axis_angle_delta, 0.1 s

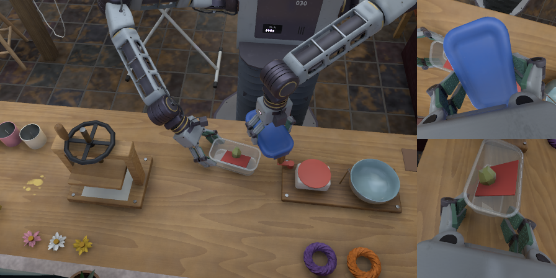R 554 -210 877, 13 66 -74, 98 -21 -1, 78. L 542 -40 1012, 0 0 -100, -48 88 0, 97. Camera 1151 -115 1913, -53 -10 -84, -13 99 -3

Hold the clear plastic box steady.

right position: 0.0 0.0 -0.1; rotation: -0.78 0.47 -0.41 0.1; gripper: 6.8
left position: 0.9 -2.0 0.0; rotation: 0.00 0.00 1.00 14.5; gripper: 8.5
